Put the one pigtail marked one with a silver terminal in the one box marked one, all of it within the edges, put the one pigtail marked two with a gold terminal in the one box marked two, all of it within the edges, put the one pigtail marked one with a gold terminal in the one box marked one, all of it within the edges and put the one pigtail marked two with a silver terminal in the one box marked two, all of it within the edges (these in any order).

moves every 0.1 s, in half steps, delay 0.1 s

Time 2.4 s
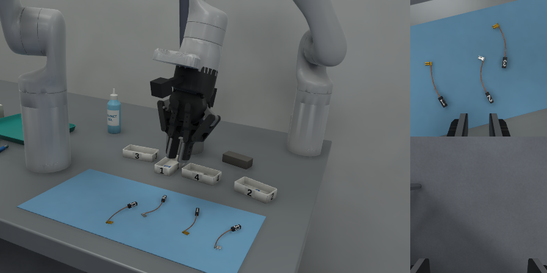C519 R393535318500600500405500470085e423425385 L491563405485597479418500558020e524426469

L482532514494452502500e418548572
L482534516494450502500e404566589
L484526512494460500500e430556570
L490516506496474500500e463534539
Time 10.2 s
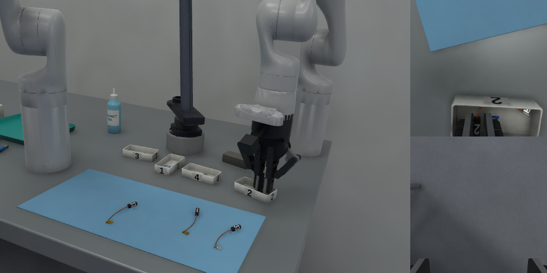C519 R393535318500600500405500470085e423425385 L535581415500600500420500560010e544427440

L500488500
L500474500
L496460496500498500500
L490456494498494500510
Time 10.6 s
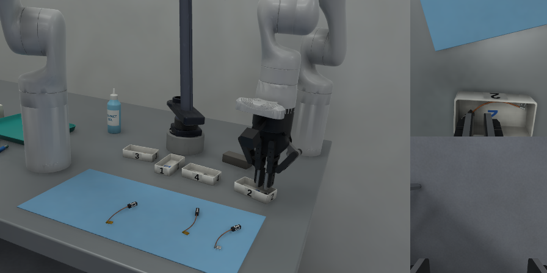C519 R393535318500600500405500470085e423425385 L535577415500600500420500560010e545425443

L467460481492482504500
L443472473488470508500e475492541
L425488462482460508500e439506544
L415502456478454509500e409520544
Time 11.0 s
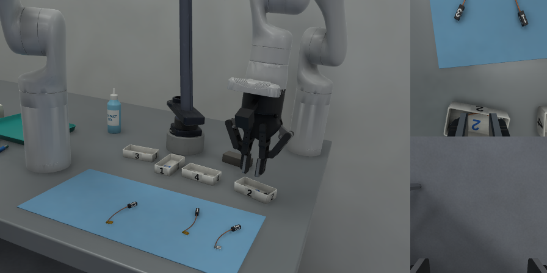C519 R393535318500600500405500470085e423425385 L525569410496600492411500545020e544422452

L417512458478454507500e391534551
L421514458476456505500e382546563
L433514466480464503500e394548561
L451512473484474500500e425540544
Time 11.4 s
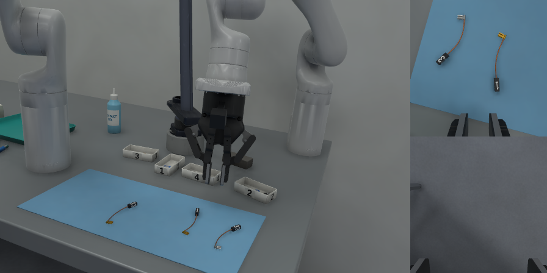C519 R393535318500600500405500470085e423425385 L507572401496597475401499513020e522428463

L474510483490484500500e457526523
Le482512510
hold
hold
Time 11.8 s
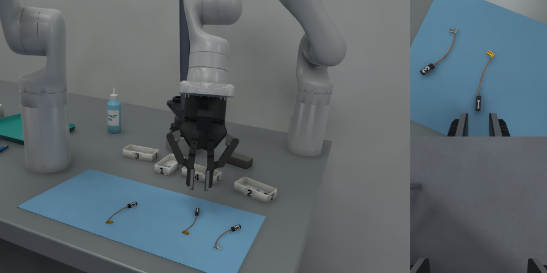C519 R393535318500600500405500470085e423425385 L502573398499595469400499503020e511435470

L500500500
L500506496500502500500
L502518490500506500500
L504528488500508500500
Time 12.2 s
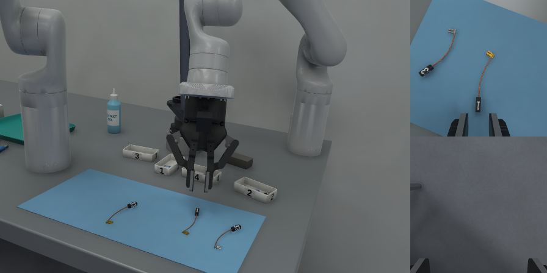C519 R393535318500600500405500470085e423425385 L502574397498595469400500504020e511435469

L500528490500508500500
L500526492500506500500
L500522492
L500516494
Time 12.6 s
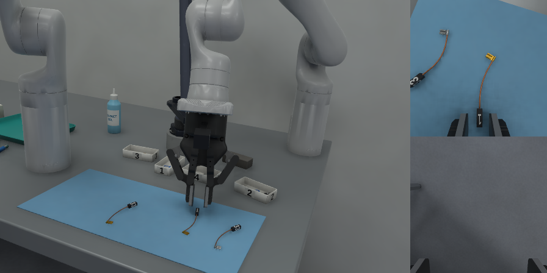C519 R393535318500600500405500470085e423425385 L502580395497595469400500509020e511437461

L498510496
L500506498
hold
hold
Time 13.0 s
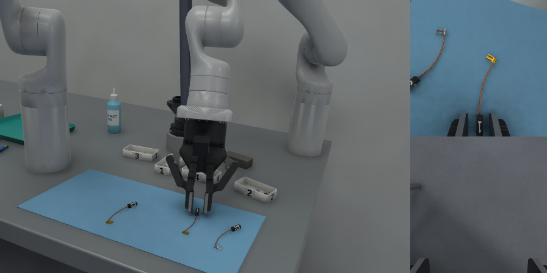C519 R393535318500600500405500470085e423425385 L502582394497595469400500509020e510439458

L500500500500500500480
hold
hold
hold
hold
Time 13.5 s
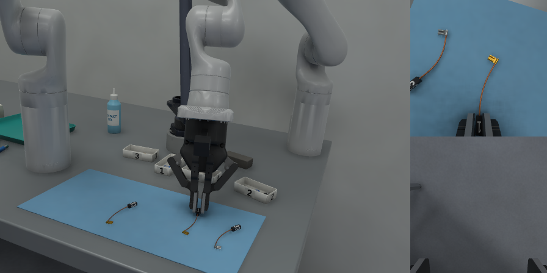C519 R393535318500600500405500470085e423425385 L502582394497595469400500509005e510438458

hold
hold
hold
L500482500
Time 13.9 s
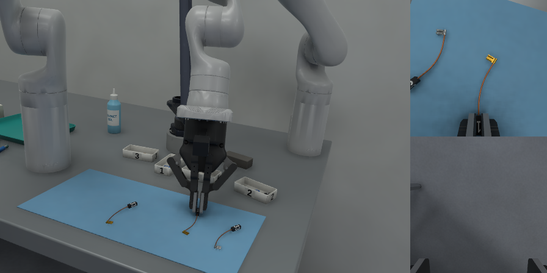C519 R393535318500600500405500470085e423425385 L502582394497595469400500509005e511438458

L500460502
L498438500500502500500
L498430502502508498500
L494436508502520498500
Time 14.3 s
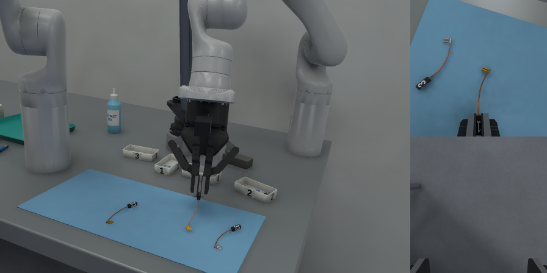C519 R393535318500600500405500470085e423425385 L502572395496595469401499511005e513434464

L492454516504534498500
L491476520504544498500e567466476
L489490522506550500500e571470456
L489498524506552500500e559480458
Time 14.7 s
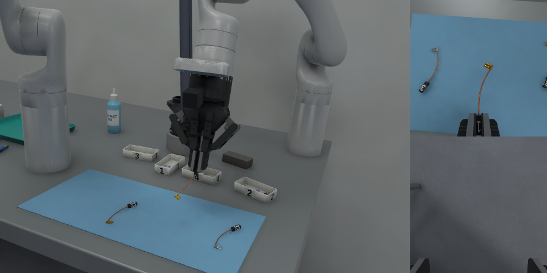C519 R393535318500600500405500470085e423425385 L500564399490596474408501538005e525426466

L489498524506552500500e557486456
L489500526506554498500e553490457
L489498526504556498500e545494463
L489500528504556496500e533498467
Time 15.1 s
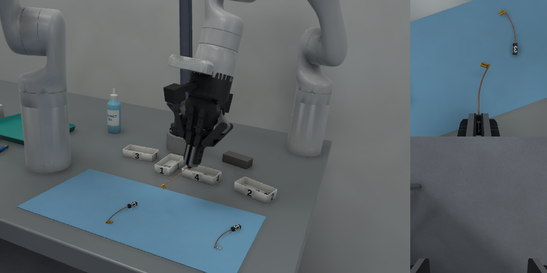C519 R393535318500600500405500470085e423425385 L498564404483597483431500572005e537423457

L489500528504558496500e525502471
L487500526504558496500e517504474
L489502528504558494500
L489502530504560494500
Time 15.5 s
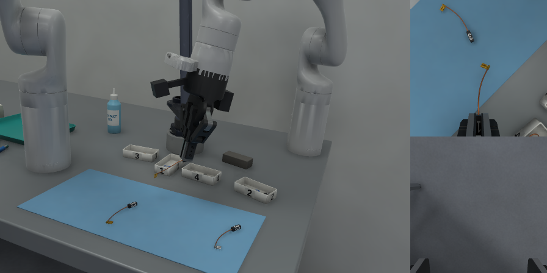C519 R393535318500600500405500470085e423425385 L495564411482598494470501595005e543423451

L489500528502558494500
L489500526502558494500
L489500528500558494500
L491502528500558494500
